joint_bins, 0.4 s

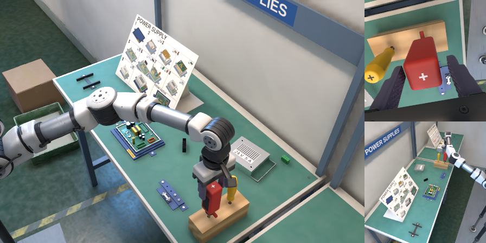R joints 5 106 87 59 77 101 17, 756 -371 213, -1 0 -100, -99 -13 1, 60. Torso joints 620. Base. Camera 374 -879 1094, 35 62 -70, 87 -49 0

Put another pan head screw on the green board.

118 143 117 143 128 123 120 139 128 128 128 128
